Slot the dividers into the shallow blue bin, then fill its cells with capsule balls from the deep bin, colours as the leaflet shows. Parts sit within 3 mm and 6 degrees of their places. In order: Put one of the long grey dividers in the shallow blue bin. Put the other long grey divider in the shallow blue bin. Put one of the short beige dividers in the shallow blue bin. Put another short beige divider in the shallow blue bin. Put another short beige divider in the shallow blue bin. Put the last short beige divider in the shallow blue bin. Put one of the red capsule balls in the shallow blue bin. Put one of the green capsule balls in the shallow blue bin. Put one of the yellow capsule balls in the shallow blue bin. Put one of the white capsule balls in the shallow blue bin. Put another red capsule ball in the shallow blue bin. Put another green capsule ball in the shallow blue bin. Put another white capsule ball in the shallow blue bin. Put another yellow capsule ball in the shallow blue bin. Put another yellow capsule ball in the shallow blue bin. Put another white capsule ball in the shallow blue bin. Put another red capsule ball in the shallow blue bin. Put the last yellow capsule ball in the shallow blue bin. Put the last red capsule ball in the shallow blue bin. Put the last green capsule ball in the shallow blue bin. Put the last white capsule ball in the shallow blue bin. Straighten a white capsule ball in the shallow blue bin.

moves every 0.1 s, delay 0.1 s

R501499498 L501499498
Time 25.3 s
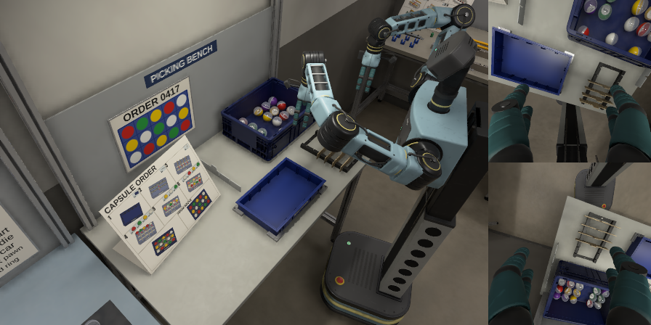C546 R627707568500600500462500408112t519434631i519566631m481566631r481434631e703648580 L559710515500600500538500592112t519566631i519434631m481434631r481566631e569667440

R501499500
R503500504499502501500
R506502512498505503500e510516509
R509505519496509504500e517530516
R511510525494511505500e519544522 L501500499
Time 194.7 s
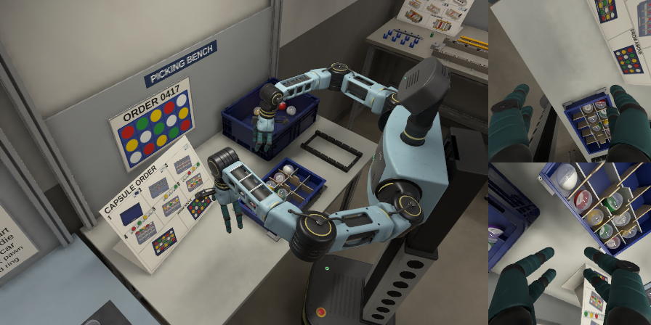C546 R517744512483597484509486401042t519471631i519528631m481529631r481471631e594694553 L488727415500600500460500592112t518566631i519434631m481434631r481566631e542678361

R508500564494524503500
R508500563494523503500
R509500563494523503500
R508501563494523503500
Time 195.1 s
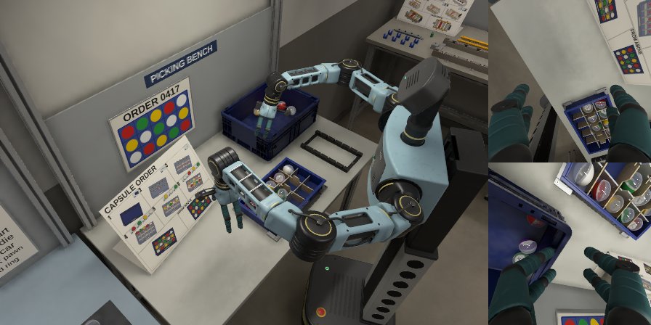C546 R519744532475595483483478404042t519471631i519528631m481529631r481471631e606694561 L488727415500600500460500592112t519566631i519434631m481434631r481566631e542678361

R507502562494524503500
R503508559494523503500
R498515555495522503500
R490528548496519502500
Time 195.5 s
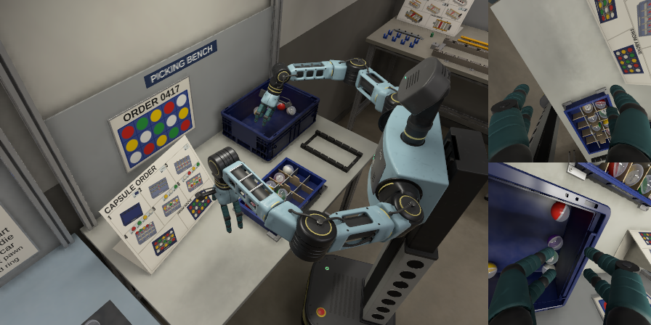C546 R521745552468593483460471413042t519471631i519528631m481529631r481471631e615695565 L488727415500600500460500592112t518566631i519434631m481434631r481566631e542678361

R481540540497516502500
R474550533497513502500
R470555528498512502500
R475547521499510502500
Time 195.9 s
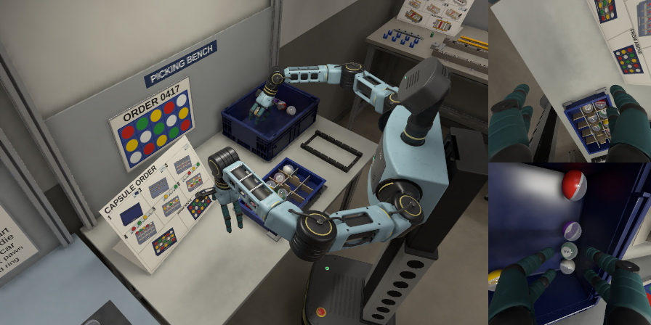C546 R514758566464592484446466423042t519471631i519528631m481529631r481471631e612699563 L488727415500600500460500592112t518566631i519434631m481434631r481566631e542678361

R485530512
R494514505
R499504500
hold
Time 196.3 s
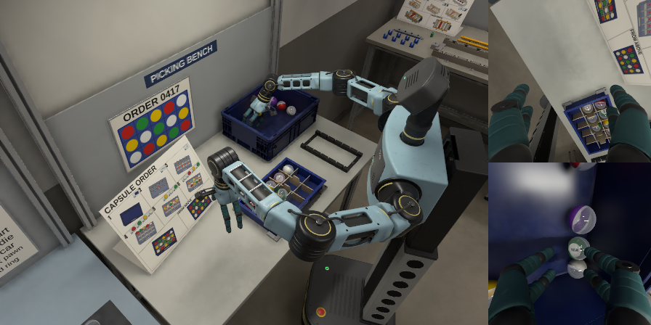C546 R509768571462591486441464427042t519471631i519528631m481529631r481471631e604704559 L488727415500600500460500592112t518566631i519434631m481434631r481566631e542678361

hold
R521499507499499493500
R543498515497499485500
R561498522496498479500
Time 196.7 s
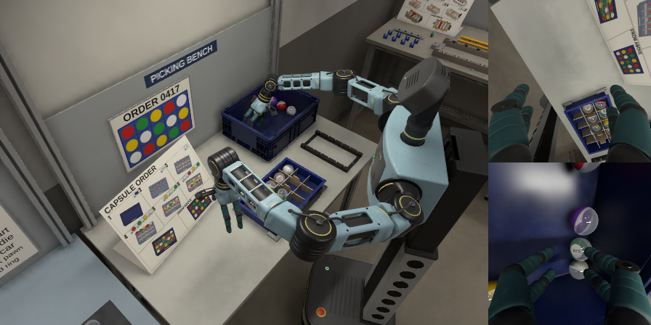C546 R512768572465592486440466427042t519471631i519528631m481529631r481471631e604704559 L487727415500600500460500592112t519566631i519434631m481434631r481566631e542678361

R569498524496497477500
R570498524496497476500
R570498524496497475500
R570498524496497475500
